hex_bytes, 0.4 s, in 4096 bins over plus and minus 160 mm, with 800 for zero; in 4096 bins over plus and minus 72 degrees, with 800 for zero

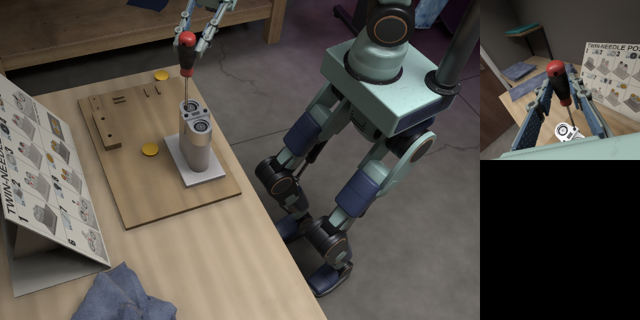R -32 698 864, -28 25 -93, -96 0 29, 31. Camera 1851, 7 77 64, 100 -9 0

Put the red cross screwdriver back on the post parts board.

85A71A8BA7FE6C2707D51
